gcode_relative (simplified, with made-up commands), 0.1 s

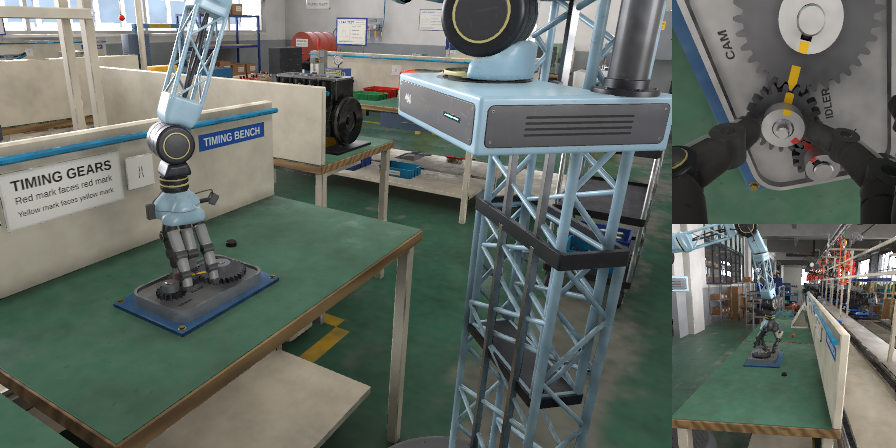R 621 -251 900, 0 0 -100, -48 88 0, 38, tips 0 -32 176, 30 96 176, 0 29 178, -30 97 176. Camera 496 895 1416, -18 -92 -35, -98 19 2

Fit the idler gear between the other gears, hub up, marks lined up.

G91 G1 X-5.6 Y-15.2 Z5.5 A0.0 B0.0 C-3.5 S56.4
M100 (thumb) 0.0 -2.3 0.0
M100 (index) 0.0 5.0 -3.0
M100 (middle) 0.0 3.2 0.0
M100 (ring) 0.0 8.0 -6.0
